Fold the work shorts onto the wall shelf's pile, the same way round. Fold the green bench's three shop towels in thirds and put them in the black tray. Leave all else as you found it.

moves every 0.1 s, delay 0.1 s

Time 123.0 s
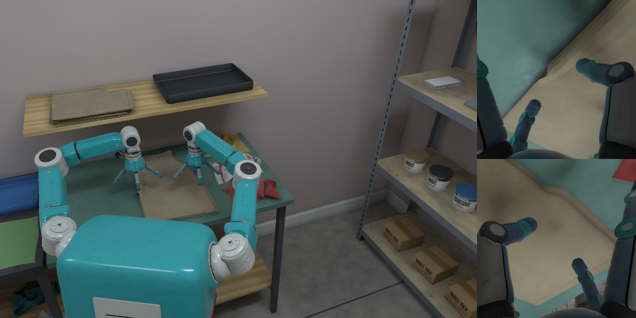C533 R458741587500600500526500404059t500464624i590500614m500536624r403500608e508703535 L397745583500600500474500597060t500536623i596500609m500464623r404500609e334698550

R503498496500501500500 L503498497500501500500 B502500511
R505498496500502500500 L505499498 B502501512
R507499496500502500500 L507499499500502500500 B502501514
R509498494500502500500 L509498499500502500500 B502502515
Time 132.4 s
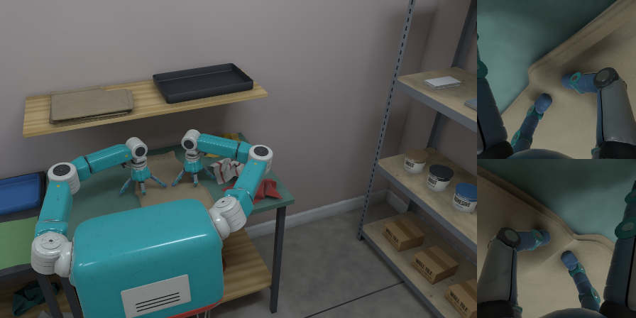C533 R453757600500600501526501403025t500480621i591500613m500518621r409500613e522713575 L401759586500600500474500597012t500513617i592500612m500488615r409500613e348706537

Rt500490502m500512502 Lt500499502i495500504m500500503r505500504
Rt500491502i503500497m500511503 Lt500503504i494500504m500494507
Rt500495502i504500496m500507503r498500499 Lt500504504m500493506
Rt500505499i504500497m500493498 Lt500505503i499500500m500492505r499500499
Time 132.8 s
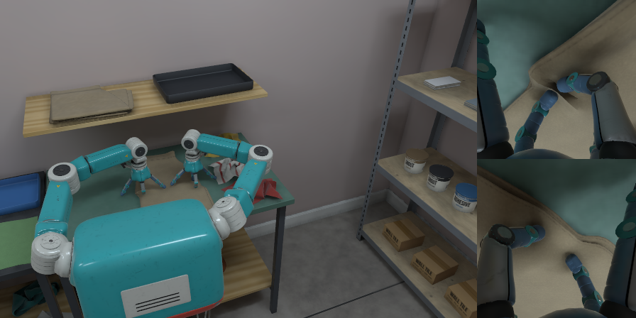C533 R453757600500600501526501403037t500474622i591500613m500525621r405500609e522712575 L401759586500600500474500597006t500511618i586500617m500491617r414500617e348706537

Rt500514495i501500499m500481492r502500502 Lt500508503i507500495m500489504r495500496
Rt500519492i498500502m500474487r505500504 Lt500510503i510500492m500488504r490500492
Rt500516493i495500504r505500504 Lt500510503i510500492m500489504r490500492
Rt500507498i495500504m500491497r505500504 Lt500509502m500490503
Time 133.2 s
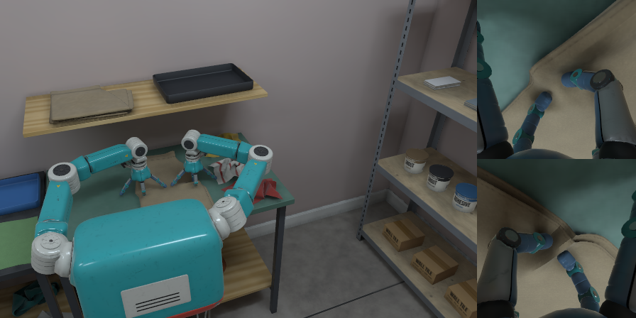C533 R454758600500600500526500403007t500488617i592500612m500508615r407500611e522713575 L401758586500600500474500597022t500518621i591500613m500482621r409500613e348706537

Rt500501501i495500504m500501503r505500504 Lt500509502i504500497m500491503
Rt500499502i495500503m500504504r505500504 Lt500509502m500491503
Rt500498502i497500502m500504504r505500503 Lt500504502m500495502
Ri501500499m500506504r501500500 L500500499t500494498i498500502m500508497r501500501
